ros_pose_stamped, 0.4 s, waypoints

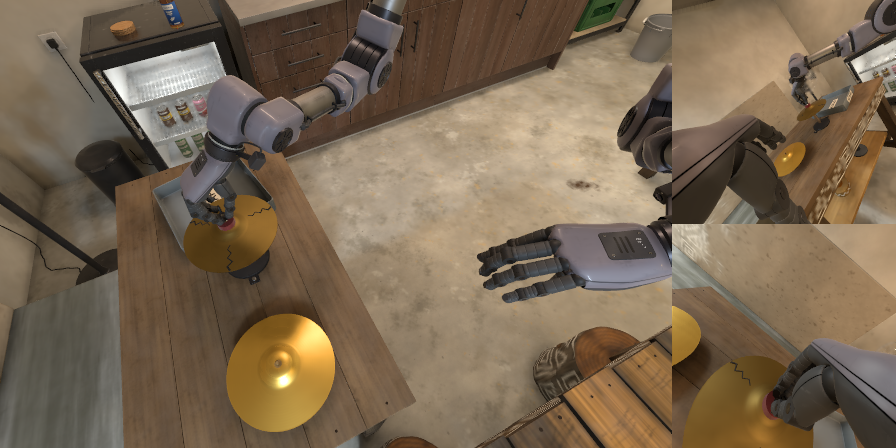R 577 -398 975, 0 0 -100, 87 -50 0, 7, tips 15 34 124, 21 54 126, 5 58 125, -11 52 122, -29 52 109. L 477 113 1043, 17 -35 -92, -40 83 -39, 96, tips 15 12 123, 26 -105 124, 5 -106 125, -16 -106 122, -40 -102 103. Base. Camera 767 18 1448, -48 -35 -81, -51 86 -7
right_pose: {position: {x: 0.5773, y: -0.3982, z: 0.9751}, orientation: {x: 0.866, y: 0.501, z: 0.001, w: 0.001}}
right_gripper: {position: 0.0071}
right_thumb: {thumb_x: 0.0149, thumb_y: 0.0338, thumb_z: 0.1244}
right_index: {index_x: 0.0210, index_y: 0.0535, index_z: 0.1257}
right_middle: {middle_x: 0.0050, middle_y: 0.0582, middle_z: 0.1252}
right_ring: {ring_x: -0.0112, ring_y: 0.0521, ring_z: 0.1223}
right_little: {little_x: -0.0290, little_y: 0.0516, little_z: 0.1095}
left_pose: {position: {x: 0.4767, y: 0.1134, z: 1.0432}, orientation: {x: -0.217, y: 0.956, z: -0.193, w: 0.044}}
left_gripper: {position: 0.0960}
left_thumb: {thumb_x: 0.0150, thumb_y: 0.0120, thumb_z: 0.1231}
left_index: {index_x: 0.0259, index_y: -0.1054, index_z: 0.1244}
left_middle: {middle_x: 0.0050, middle_y: -0.1062, middle_z: 0.1253}
left_ring: {ring_x: -0.0161, ring_y: -0.1063, ring_z: 0.1217}
left_little: {little_x: -0.0397, little_y: -0.1020, little_z: 0.1032}
base: {forward: 0.0000, left: 0.0000, turn_left: 0.000}

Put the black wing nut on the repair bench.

right_pose: {position: {x: 0.5765, y: -0.3983, z: 0.9804}, orientation: {x: 0.788, y: 0.616, z: 0.000, w: 0.001}}
right_gripper: {position: 0.0000}
right_thumb: {thumb_x: 0.0168, thumb_y: 0.0514, thumb_z: 0.1185}
right_index: {index_x: 0.0200, index_y: 0.0431, index_z: 0.1221}
right_middle: {middle_x: 0.0050, middle_y: 0.0526, middle_z: 0.1235}
right_ring: {ring_x: -0.0112, ring_y: 0.0481, ring_z: 0.1203}
right_little: {little_x: -0.0295, little_y: 0.0515, little_z: 0.1094}
left_pose: {position: {x: 0.4766, y: 0.1131, z: 1.0432}, orientation: {x: -0.217, y: 0.956, z: -0.193, w: 0.044}}
base: {forward: 0.0000, left: -0.0001, turn_left: 0.000}
